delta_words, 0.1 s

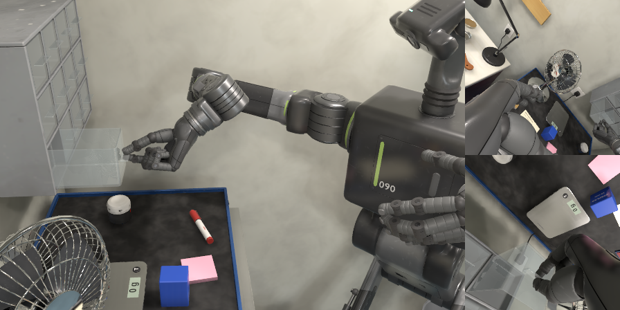R -200 461 812, -96 0 -29, 0 100 0, 0, tips 15 42 124, 17 55 126, 6 45 63, -10 42 56, -22 42 51. L 236 331 511, -66 28 70, 63 -30 71, 96, tips 15 12 123, 21 -106 124, 4 -106 125, -13 -107 122, -28 -104 102. Camera 789, 1 49 87, 100 -1 0

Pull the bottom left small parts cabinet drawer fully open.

R right 3 up 1 away 1 tipaway 0t500499500i499500500m500500500r501500500l500500500 L right 0 tipaway 0
